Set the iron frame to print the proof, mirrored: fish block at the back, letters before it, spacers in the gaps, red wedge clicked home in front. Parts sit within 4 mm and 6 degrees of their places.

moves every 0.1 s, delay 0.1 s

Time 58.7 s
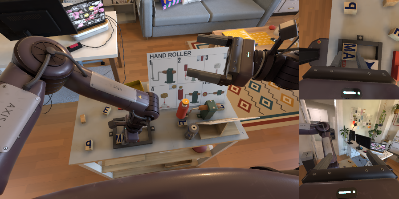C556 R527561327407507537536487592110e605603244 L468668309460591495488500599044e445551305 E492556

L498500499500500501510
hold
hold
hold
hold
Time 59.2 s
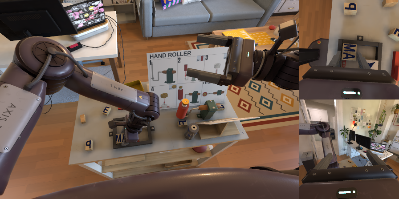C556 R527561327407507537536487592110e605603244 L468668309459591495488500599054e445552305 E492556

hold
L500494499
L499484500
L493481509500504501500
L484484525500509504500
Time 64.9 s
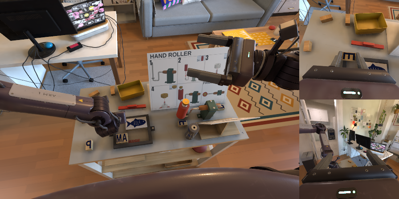C556 R527561327407507537536487592110e605604244 L458659336493579561599500512044e402554294 E492556

L508497491500519500500e480496485
L508498491500518499500e481499484
L509498490500518499500e481503483
L509498489500519500500e482506482
L509498489500519500500e483507482
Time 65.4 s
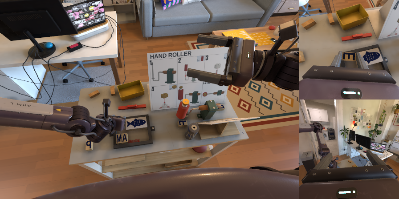C556 R527561327407507537536487592110e605604244 L463658331514579560597500477044e391553286 E492556

L508498490501519500500e484507482
L508497490501518500500e485509481
L508497489500518500500e487511481
L508498488500519500500e488510482
L508498489500518499500e490509484
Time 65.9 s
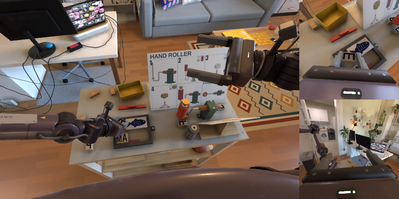C556 R527561327407507537536487592110e605604244 L468657325534579551583500444044e382558276 E492556

L508498489500518500500e492509486
L508498489500518500500e496505492
L507498488500518500500
L507497489500518500500
L508497489500518500500
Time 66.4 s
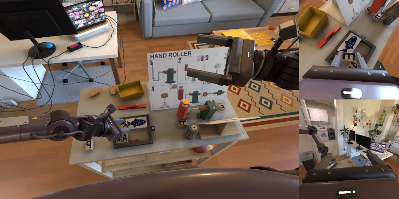C556 R527561327407507537536487592110e605604244 L472656319550579537559500419044e378560270 E492556

L508498488499518500500
L507498488499518500500
L507498488500518500500
L506501488500517500500
L504505490500514500500
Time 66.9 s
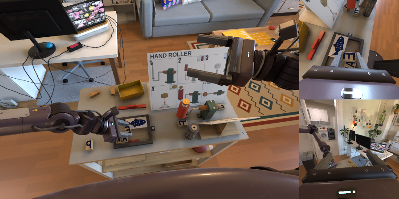C556 R527561327407507537536487592110e605604244 L477655313559579517527500404044e380558273 E492556

L503510493500509500500
L502513496500505500500
L501508497
L499503499
L499500499
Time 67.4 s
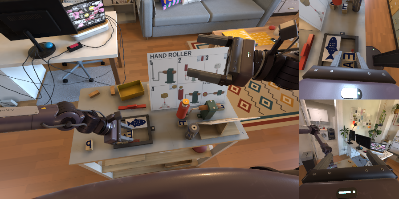C556 R527561327407507537536487592110e605604244 L478660310561579507511500401044e382559276 E492556

hold
hold
hold
L502504500
L504510500
L503513499
